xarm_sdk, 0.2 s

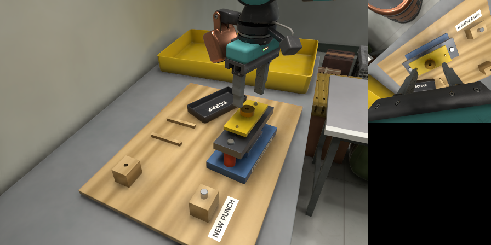R 675 72 179, 0 0 -100, 27 96 0, 62. Camera 511 548 480, 46 -65 -60, -84 -54 -6
arm.set_servo_cartesian([674.9, 71.8, 179.1, 179.7, 0.1, 164.5])
arm.set_gripper_position(476)

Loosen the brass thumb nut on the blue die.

arm.set_servo_cartesian([674.2, 73.5, 167.9, 179.8, 0.1, 164.0])
arm.set_gripper_position(352)
